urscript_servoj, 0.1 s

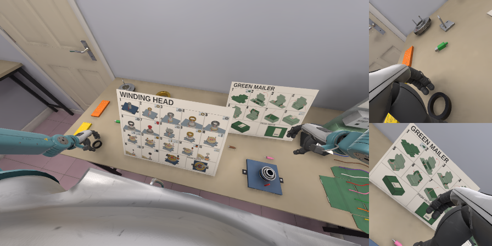R joints 71 82 -89 125 43 -51 60, 419 -352 222, 0 0 -100, 100 0 0, 57, tips 15 11 124, 24 83 125, 6 83 125. L joints 68 83 -134 86 -36 -20 152, 284 589 24, 0 0 -100, -92 -40 0, 63, tips 15 -8 124, 23 -86 125, 6 -86 125. Torso joints 420. Base. Head 14 55. Camera 105 18 666, 56 14 -82, 24 -97 0
servoj([1.2452, 1.4338, -1.5510, 2.1761, 0.7528, -0.8955, 1.0402]) # right
rq_move(103) # right
set_thumb([0.015, 0.011, 0.124]) # right
set_index([0.024, 0.083, 0.125]) # right
set_middle([0.006, 0.083, 0.125]) # right
servoj([1.1884, 1.4541, -2.3405, 1.5053, -0.6366, -0.3495, 2.6453]) # left
rq_move(87) # left
set_thumb([0.015, -0.008, 0.124]) # left
set_index([0.023, -0.086, 0.125]) # left
set_middle([0.006, -0.086, 0.125]) # left
set_torso([0.420])
set_base([0.000, 0.000, 0.0000])
set_head([0.2444, 0.9559])

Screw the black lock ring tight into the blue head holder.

servoj([1.2449, 1.4342, -1.5512, 2.1763, 0.7519, -0.8949, 1.0407]) # right
rq_move(102) # right
set_index([0.024, 0.084, 0.125]) # right
set_middle([0.006, 0.084, 0.125]) # right
servoj([1.1385, 1.4243, -2.3187, 1.4750, -0.6818, -0.3640, 2.7126]) # left
rq_move(100) # left
set_thumb([0.015, -0.012, 0.124]) # left
set_index([0.023, -0.083, 0.125]) # left
set_middle([0.006, -0.085, 0.125]) # left
set_base([0.000, 0.000, 0.0003])
